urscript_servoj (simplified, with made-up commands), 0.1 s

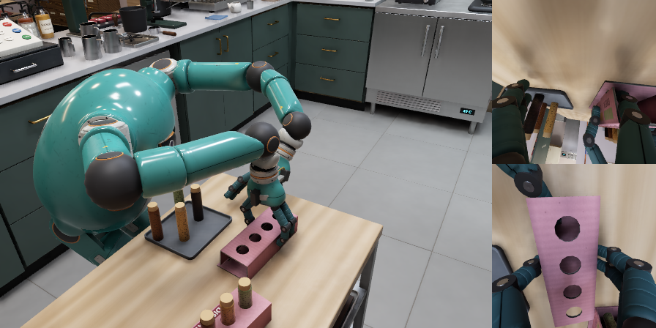R joints 124 93 -89 115 -79 83 -102, 479 -308 877, 6 -3 -100, 87 -49 7, 70, tips 0 -51 145, 12 36 146, -12 36 146. L joints 124 24 -85 70 -42 64 29, 429 -203 866, -44 -50 -74, 82 -56 -11, 126, tips 0 74 146, 12 -74 147, -12 -74 147. Torso joints 345. Base. Camera 540 -1023 1491, -13 85 -52, 99 13 -3
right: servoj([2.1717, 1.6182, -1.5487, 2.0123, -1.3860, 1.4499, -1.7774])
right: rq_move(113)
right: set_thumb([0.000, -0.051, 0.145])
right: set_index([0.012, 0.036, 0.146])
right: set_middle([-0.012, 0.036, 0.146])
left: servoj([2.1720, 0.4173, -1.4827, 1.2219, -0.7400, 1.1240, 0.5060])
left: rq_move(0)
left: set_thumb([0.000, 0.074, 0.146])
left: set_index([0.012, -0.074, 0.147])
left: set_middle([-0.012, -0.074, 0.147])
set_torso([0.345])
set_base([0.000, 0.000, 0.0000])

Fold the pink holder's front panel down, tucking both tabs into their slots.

right: servoj([2.1692, 1.6156, -1.5506, 2.0057, -1.3821, 1.4504, -1.7808])
right: rq_move(149)
right: set_thumb([0.000, -0.037, 0.145])
right: set_index([0.012, 0.023, 0.144])
right: set_middle([-0.012, 0.023, 0.144])
left: servoj([2.1624, 0.3790, -1.4972, 1.1601, -0.7229, 1.1810, 0.5113])
left: rq_move(20)
left: set_thumb([0.000, 0.070, 0.147])
set_base([0.000, 0.000, 0.0001])
